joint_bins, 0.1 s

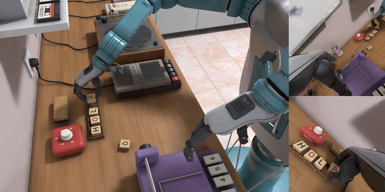R joints 109 37 -114 79 -115 45 -121, 686 -236 53, 0 0 -100, 100 0 0, 28, tips 15 25 124, 21 67 125, 4 68 125. L joints 124 57 -77 136 83 -96 77, 439 200 276, 0 0 -100, -100 0 0, 96, tips 15 12 123, 21 -106 124, 4 -106 125. Torso joints 191. Camera 642 449 704, -16 -69 -70, -97 24 -1

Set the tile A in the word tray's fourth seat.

127 127 128 127 127 127 129 35 128 128 128 128 128 128 128 128 128 128 128 128 128 128 128 128 255 128 128 128 128 128 128 128 128 128 128
